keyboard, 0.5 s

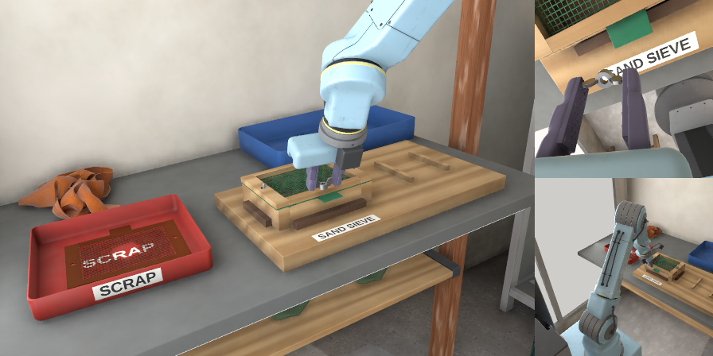R 86 307 686, -10 93 36, 96 0 28, 32. Camera 1230, -3 40 92, 100 7 0

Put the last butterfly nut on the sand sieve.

> a78 w47 x5
